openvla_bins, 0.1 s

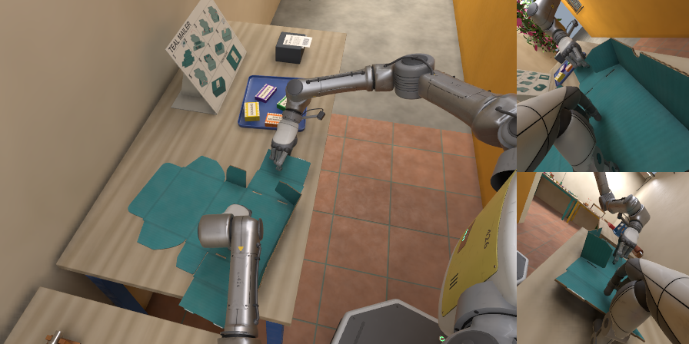R 83 -23 1218, -9 79 61, -42 53 -74, 27, tips 15 21 122, 17 81 123, 7 47 80, -11 43 71. L -55 179 1061, -8 58 81, -38 73 -56, 51, tips 11 -4 133, 13 -95 135, 7 -47 79, -11 -43 70. Base. Camera 957, -3 -62 -78

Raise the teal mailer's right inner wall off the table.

127 127 121 135 123 131 54 127 126 129 127 131 129 128 128 129 129 128 130 128 128 128 128 128 128 118 128 128 128 128 128 128 128 128 128 128 128 128 128 128 128
